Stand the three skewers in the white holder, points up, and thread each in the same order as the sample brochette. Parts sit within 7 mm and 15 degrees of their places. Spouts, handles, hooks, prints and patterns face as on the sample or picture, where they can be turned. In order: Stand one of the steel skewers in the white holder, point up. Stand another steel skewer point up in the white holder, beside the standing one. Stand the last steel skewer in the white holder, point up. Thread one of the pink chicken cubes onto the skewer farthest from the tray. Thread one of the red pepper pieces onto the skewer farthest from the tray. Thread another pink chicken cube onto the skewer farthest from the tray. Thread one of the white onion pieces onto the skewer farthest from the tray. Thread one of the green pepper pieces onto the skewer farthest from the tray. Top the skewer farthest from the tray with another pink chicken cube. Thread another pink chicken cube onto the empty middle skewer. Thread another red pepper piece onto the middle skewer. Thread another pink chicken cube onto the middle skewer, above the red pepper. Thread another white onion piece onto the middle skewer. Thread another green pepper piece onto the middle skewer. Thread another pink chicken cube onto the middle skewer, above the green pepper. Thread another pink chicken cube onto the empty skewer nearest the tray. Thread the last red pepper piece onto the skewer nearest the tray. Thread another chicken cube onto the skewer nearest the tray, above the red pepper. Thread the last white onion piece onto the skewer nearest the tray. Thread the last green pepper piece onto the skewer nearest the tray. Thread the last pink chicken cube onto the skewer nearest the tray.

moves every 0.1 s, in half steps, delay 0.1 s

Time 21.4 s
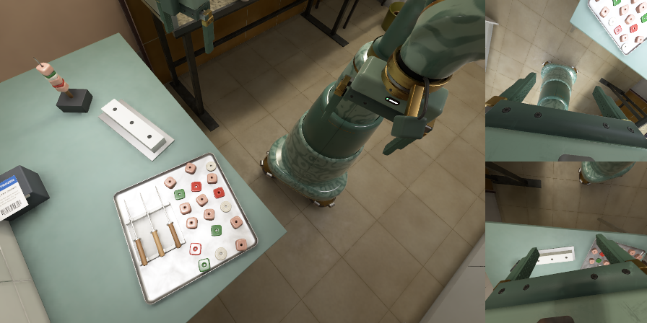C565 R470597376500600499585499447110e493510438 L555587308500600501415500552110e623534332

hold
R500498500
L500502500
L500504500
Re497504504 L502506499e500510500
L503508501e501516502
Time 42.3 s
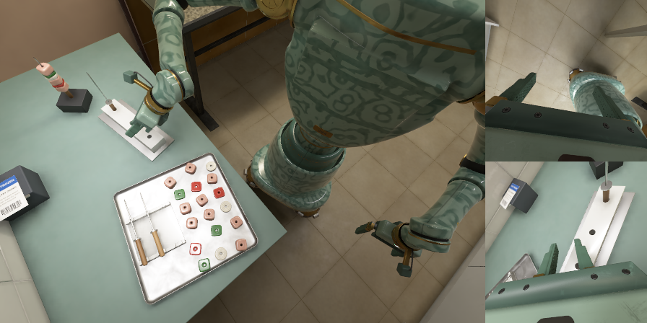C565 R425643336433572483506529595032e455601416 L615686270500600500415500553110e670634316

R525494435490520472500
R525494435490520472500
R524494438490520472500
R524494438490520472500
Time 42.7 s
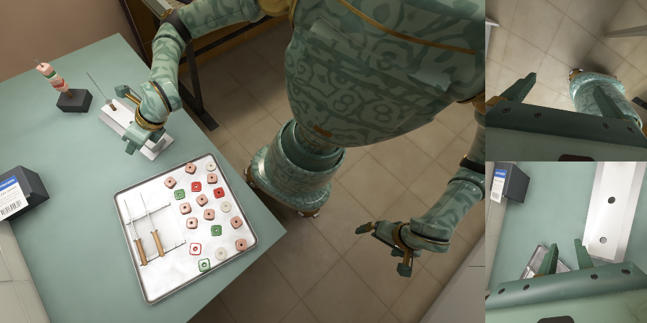C565 R430642323446583485525532591032e456610402 L615686270500600500415500553110e670634316

R525494435490520472500
R524496433491520473500
R525498435491520473500
R525500435490520472500e514506432
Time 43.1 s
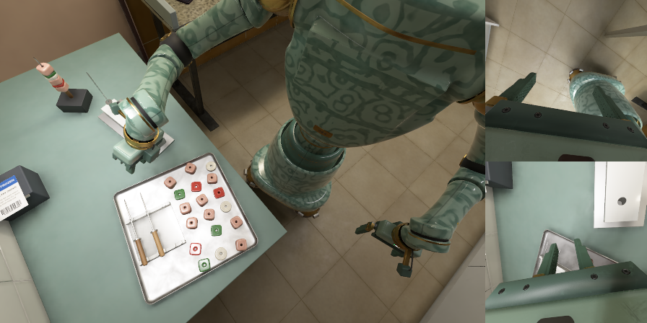C565 R435641309464592486546531583032e457614385 L615686270500600500415500553110e670634316

R525502435487520471500
R525504435488520472500
R525506435490520472500
R527508434490520472500
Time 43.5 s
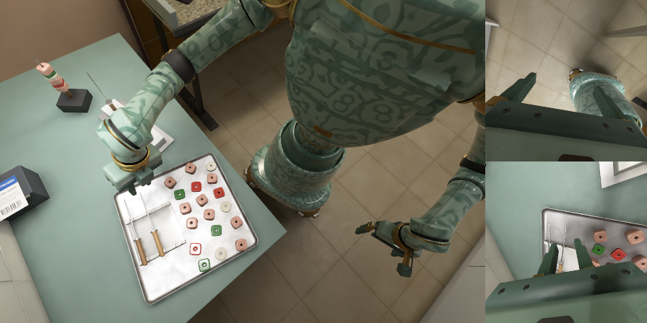C565 R441641294482597483564525573032e461614371 L615686270500600500415500553110e670634316

R525510435489520474500
R523512436488522472500
R523514436490522472500
R523514436490520472500
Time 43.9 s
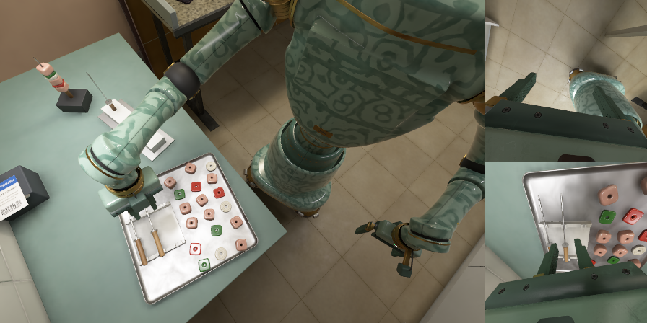C565 R447644279501597477579513560032e465613358 L615686270500600500415500553110e670634316

R518512443491516478500
R514510457492514484500
R508506476493508490500
hold
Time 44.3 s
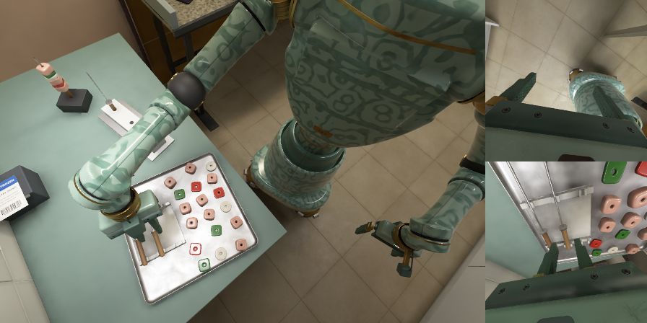C565 R451647267515594470588501548032e469611349 L615686270500600500415500553110e670634316

hold
hold
hold
hold
R501524502
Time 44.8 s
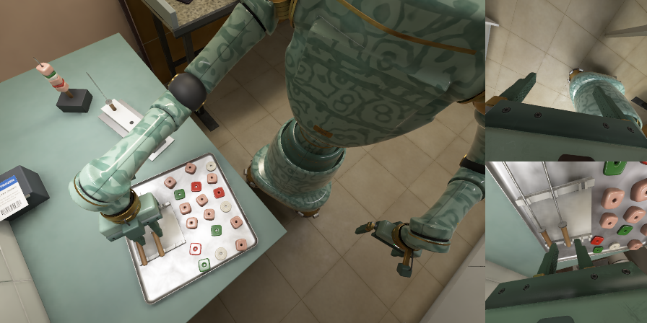C565 R451647266516594469588501547032e470611349 L615686270500600500415500553110e670634316

R501546502
R500546500
R500534500500502500500
R501522502
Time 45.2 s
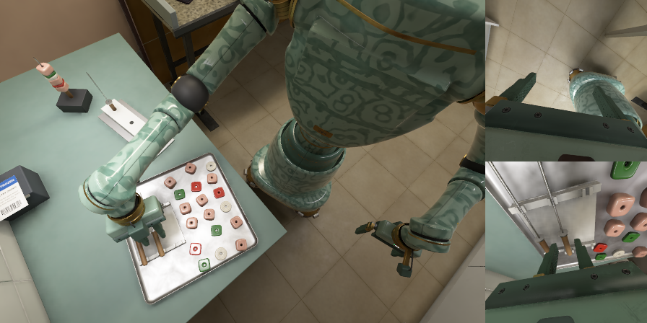C565 R451655266517594469588500548032e471613349 L615686270500600500415500553110e670634316

R501514502
hold
hold
R500498500500500500468
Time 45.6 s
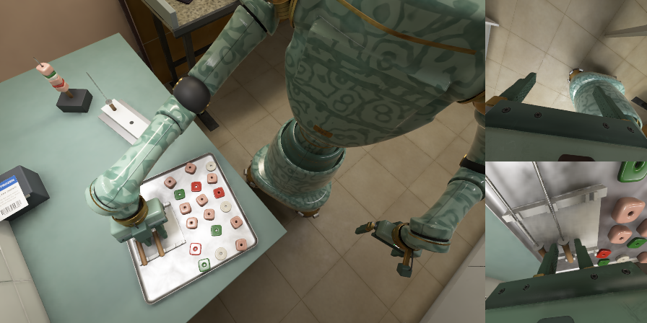C565 R451658266516594469588500547032e472614349 L615686270500600500415500553110e670634316

hold
hold
hold
hold
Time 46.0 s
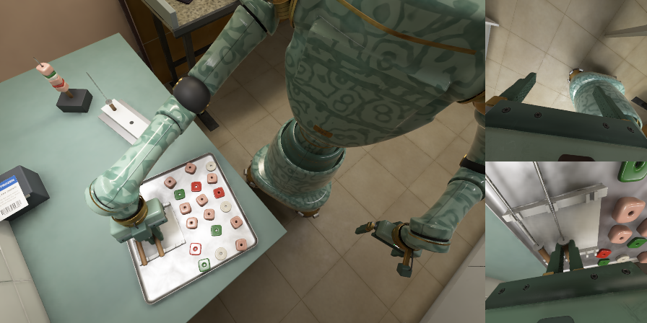C565 R451658266516594469588500547011e472614349 L615686270500600500415500553110e670634316

hold
R498468505502498504500
R496438513502494508500
R490444532506488515500
R484468547510482524500
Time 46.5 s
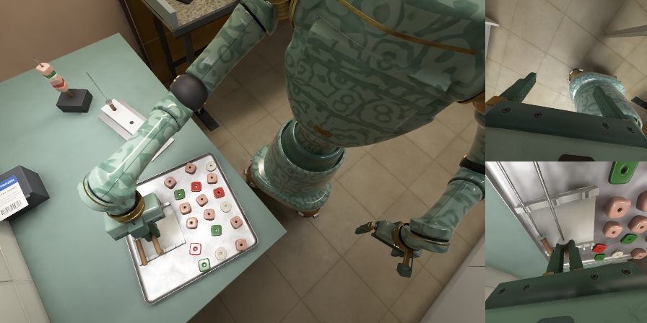C565 R450649269511595471586505551011e469613351 L615686270500600500415500553110e670634316

R480480553510478528500
R481484555511478530500e486512534
R481484555511478530500
R480484553513478529500
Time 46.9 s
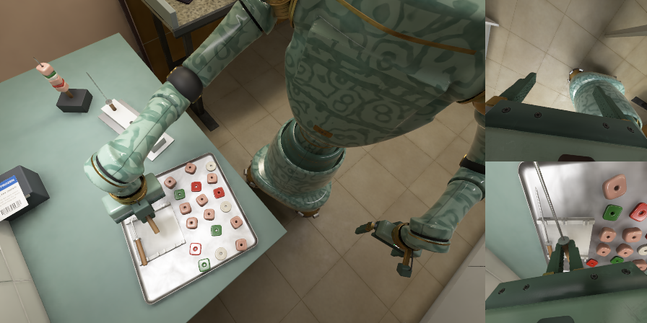C565 R446645281493597479573519565011e466615360 L615686270500600500415500553110e670634316

R479484551513480529500
R480484553511480530500
R480482553511478530500
R482482552510478528500
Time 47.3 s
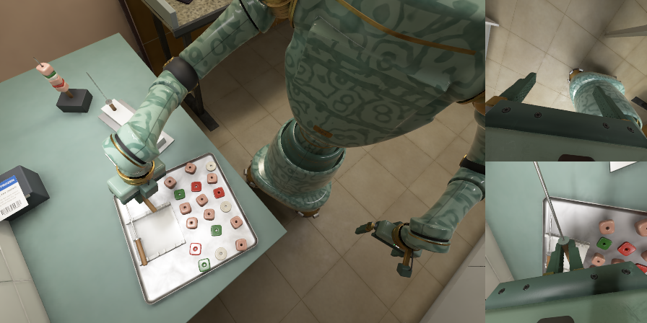C565 R441642293473595484556529578011e462615369 L615686270500600500415500553110e670634316

R481482550510480528500
R481482550513480529500
R481482550513480529500
R481484550511478530500
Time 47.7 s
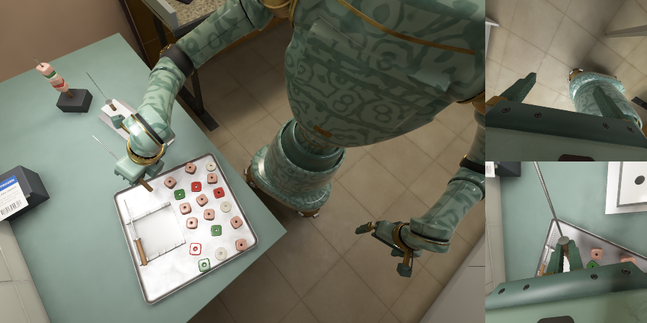C565 R438638302457589486538532587011e459614377 L615686270500600500415500553110e670634316

R481486550510478528500
R482488548510480528500
R482490548511480530500
R482492548511480530500
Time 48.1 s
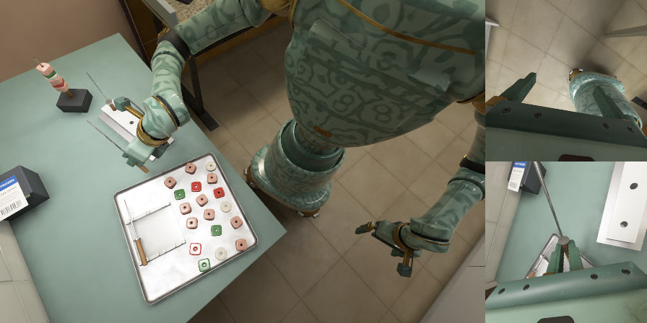C565 R434636313440578484516531594011e456612389 L615686270500600500415500553110e670634316

R483494549510478528500
R483496549510478528500
R484498547511480530500
R484500547510480528500
